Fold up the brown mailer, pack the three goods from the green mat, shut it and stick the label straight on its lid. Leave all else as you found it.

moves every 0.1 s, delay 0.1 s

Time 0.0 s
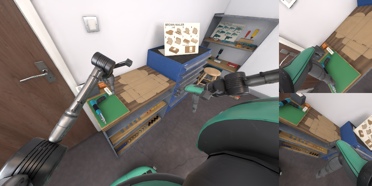C544 R564594330500600499456500590096t515488623i521606624m504606625r487607622l472604602e601482261 L461588354500600500544500410096t515512623i521394624m504394625r487393622l472396602e437578263 E474540

hold
R493505510501500501500 L496503494502501501500e489504494
R482513525502499502500 L490509485505502501500e472510484
R473519533503499502500 L487514480507502501500e463512477
R468520533503499502500 L485516479508502502500e466513473
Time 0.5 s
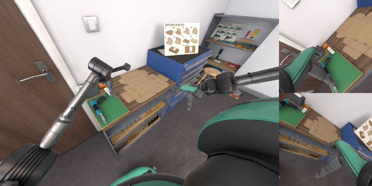C544 R557599339498600502455498589096t515488623i521606624m504606625r487607622l472604602e608493270 L458592349498600507542507410096t515512623i521394624m504394625r487393622l472396602e427581257 E474540

R464518529505498503500 L485515478508503502500
R461516523507497505500 L486514477507503501500
R458514517509497507500 L487514477507503501500e486519465
R455513512510497507500 L486514478508502502500
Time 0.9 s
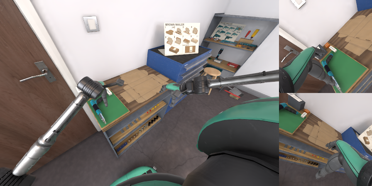C544 R540607349491599510452487587096t515488623i521606624m504606625r487607622l472604602e615516282 L452598339496598519538519410096t515512623i521394624m504394625r487393622l472396602e418589243 E474540

R452512507510497507500 L485515478508502502500
R451511503509497506500 L485515478507502502500
R451509498509497506500 L485515478507502502500
R451507494508497506500 L486515478508503502500
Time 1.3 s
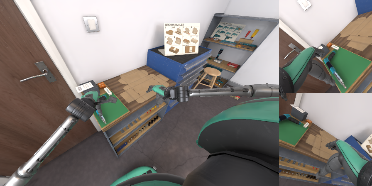C544 R519611352481596522450471582096t515488623i521606624m504606625r487607622l472604602e614539291 L445604330494595531535531411096t515512623i521394624m504394625r487393622l472396602e411593226 E474540

R451506491508497506500 L486515478508503502500
R452506488508497506500 L485515478508502502500
R453505485507497505500 L485515479507502502500
R454503482506497505500 L485515479507502502500
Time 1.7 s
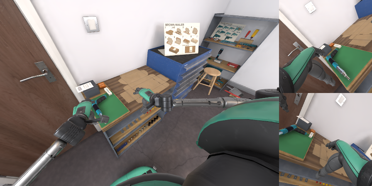C544 R498613347472591532450458576096t515488623i521606624m504606625r487607622l472604602e605559296 L439611321492590542530542414096t515512623i521394624m504394625r487393622l472396602e404592209 E474540

R466501486505498504500 L489511484506502501500
R485500493 L496505492
hold
hold
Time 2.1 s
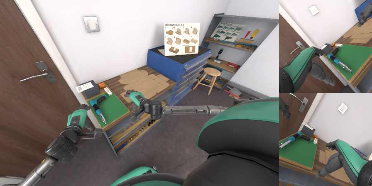C544 R489613343468588535450453573096t515488623i521606624m504606625r487607622l472604602e601567297 L436613317492588547528547416096t515512623i521394624m504394625r487393622l472396602e402590201 E474540

hold
hold
hold
B500496501
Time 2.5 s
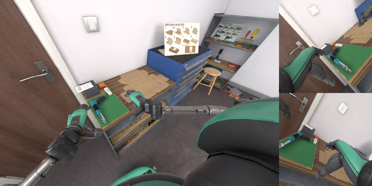C544 R489613343468588535450453573096t515488623i521606624m504606625r487607622l472604602e601567297 L436613317492588547528547416096t515512623i521394624m504394625r487393622l472396602e402590201 E474540

B501490503
R501500501 B502483505
B503477506
B503470507
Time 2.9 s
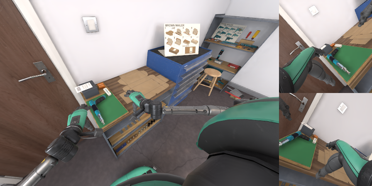C544 R489613344468588535450453573096t515488623i521606624m504606625r487607622l472604602e601567297 L436613318492588547528547416096t515512623i521394624m504394625r487393622l472396602e403590201 E474540

B504464509
B505459511
B506455513
B506450514
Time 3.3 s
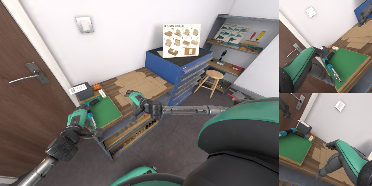C544 R489613344468588535450453573096t515488623i521606624m504606625r487607622l472604602e601567297 L436613318492588547528547416096t515512623i521394624m504394625r487393622l472396602e403590201 E474540

B506446514
B507442515
L501499500 B507440516
B508438517
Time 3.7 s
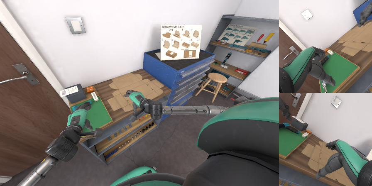C544 R489613344468588535450453573096t515488623i521606624m504606625r487607622l472604602e600567297 L436613317492588547528547416096t515512623i521394624m504394625r487393622l472396602e402590201 E474540

B508436517
B508436517
B507436517
B508437517
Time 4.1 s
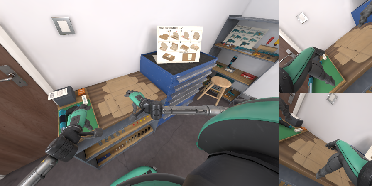C544 R489613343468588535450453573096t515488623i521606624m504606625r487607622l472604602e600567297 L436613317492588547528547416096t515512623i521394624m504394625r487393622l472396602e402590201 E474540

B508438517
B507441516
B506444515
B506447514
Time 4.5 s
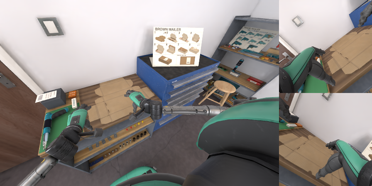C544 R489613343468588535450453573096t515488623i521606624m504606625r487607622l472604602e600567297 L436613317492588547528547416096t515512623i521394624m504394625r487393622l472396602e402590201 E474540

B506451513
B505456512
B505462511
B504467509
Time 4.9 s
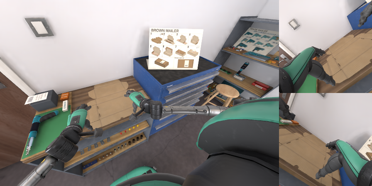C544 R488613343468588535450453573096t515488623i521606624m504606625r487607622l472604602e600567297 L436613317492588547528547416096t515512623i521394624m504394625r487393622l472396602e402590201 E474540

B503473507
B502479505
B502486504
B501492502
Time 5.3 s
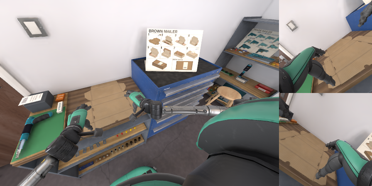C544 R488613343468588535450453573096t515488623i521606624m504606625r487607622l472604602e600567297 L436613317492588547528547416096t515512623i521394624m504394625r487393622l472396602e402590201 E474540

hold
hold
hold
hold
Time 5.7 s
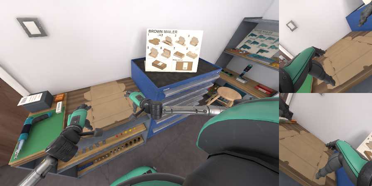C544 R489613344468588535450453573096t515488623i521606624m504606625r487607622l472604602e601567297 L436613317492588547528547416096t515512623i521394624m504394625r487393622l472396602e403590201 E474540

hold
E502500
E519503
E547508
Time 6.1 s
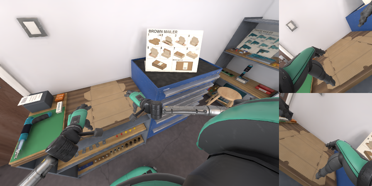C544 R491613344468588535452453574096t515488623i521606624m504606625r487607622l472604602e602567295 L438613318493588547526547416096t515512623i521394624m504394625r487393622l472396602e402590203 E475540

E578514
E595517
E592517
E568512
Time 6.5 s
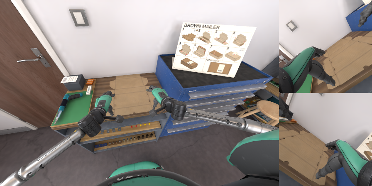C548 R531612341483588544480453586096t515488623i521606624m504606625r487607622l472604602e618565257 L472612335509588547496547412096t515512623i521394624m504394625r487393622l472396602e399589239 E495544

hold
hold
hold
hold
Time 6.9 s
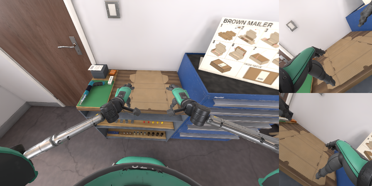C550 R545611336489588546491453588096t515488623i521606624m504606625r487607622l472604602e621565242 L487612339515588545484547413096t515512623i521394624m504394625r487393622l472396602e401588253 E503545

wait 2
R500503500 L500503500
R502520498 L502520499
R504539496 L504539498
R504549496 L504548497500501500500
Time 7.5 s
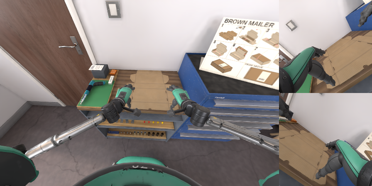C550 R546617336489588546492453588096t515488623i521606624m504606625r487607622l472604602e620568240 L487617339515588545484547413096t515512623i521394624m504394625r487393622l472396602e403591251 E503545

R502549498 L503548498e510510491
R501544503 L502543504e511508496
R501537507 L501537508
R500529506499500500500 L500529506
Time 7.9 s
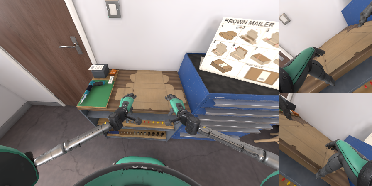C550 R547637337488588546492453588096t515488623i521606624m504606625r487607622l472604602e614577239 L488637340516588545483547413096t515512623i521394624m504394625r487393622l472396602e408595248 E503545

R500524502e492510503 L500523502
R500520500 L500519500
R500517499 L500518499
R500511497 L499512498
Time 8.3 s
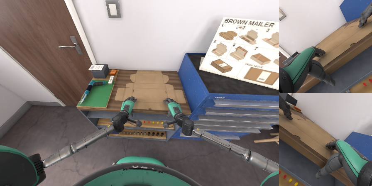C550 R547647338488588546492453588096t515488623i521606624m504609624r487607622l472604602e610581240 L489646341516588545484548414096t515512623i521394624m504392625r487393622l472396602e411597246 E503545

R500509496m500496501 L499509496
R499507490498501500500m500493502 L499507492498501501500i500503501m500506502
R498506482i500495502m500491502r500496501 L498506486i500505502m500508502r500504501
R498506476497502500500i500494502m500489503 L497505480497502500500m500510502
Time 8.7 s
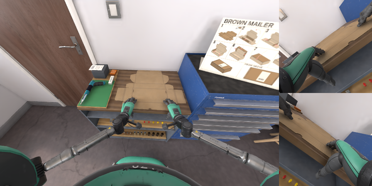C550 R547648335489587548493451587096t515488623i521610623m504613623r487610621l472604602e611582237 L488648339516587547483549415096t515512623i521390622m504387624r487390620l472396602e410597244 E503545

R497506474i500493503m501488503r500495502 L497505477i500507503m500512503r500505502
R497506473497502500500m501487503r500495502 L497506477497502500500i500507503m501513503r500505502e489495492
R497506474i500493503m501487503r500495502 L497506479i500507503m501513503r500506502
R497507474497501500500i500492503m500486503r500494501 L497506479497502501500i500507503m501514503
